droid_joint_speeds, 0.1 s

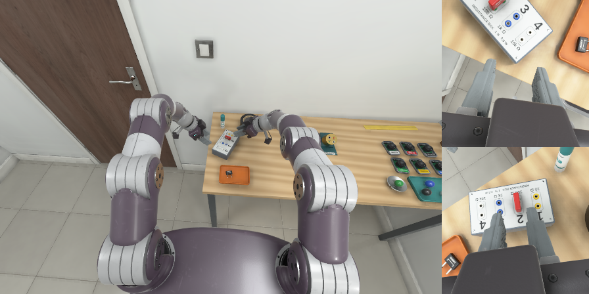R joints -1 54 43 31 60 48 -106, 644 -37 144, 29 64 -71, 91 -41 0, 28. L joints 4 57 15 66 45 44 -112, 597 113 137, 14 -48 -87, -97 -26 -2, 46. Torso joints 783. Camera 18 5 850, 60 4 -80, 7 -100 0

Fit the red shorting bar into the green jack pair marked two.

done
